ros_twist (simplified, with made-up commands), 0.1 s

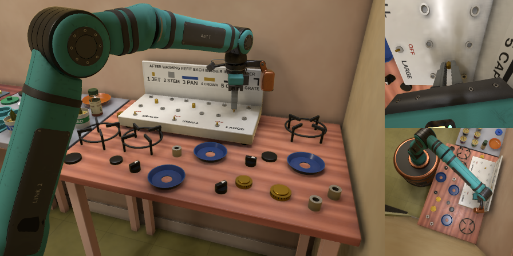R 886 -56 80, 0 0 -100, 82 57 0, 12. Camera 45 -569 522, 67 56 -48, 63 -77 -2

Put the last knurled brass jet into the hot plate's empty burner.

twist: {linear: {x: 0.006, y: -0.005, z: -0.013}, angular: {x: 0.00, y: 0.00, z: -0.56}}
gripper: {position: 0.000}
